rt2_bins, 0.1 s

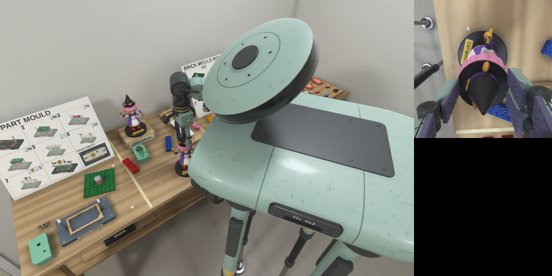R 424 -174 185, 0 0 -100, 83 -56 0, 51. Base. Camera 49 451 840, 30 -68 -67, -92 -40 -1

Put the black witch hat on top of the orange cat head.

0 128 129 135 128 128 128 106 128 128 128
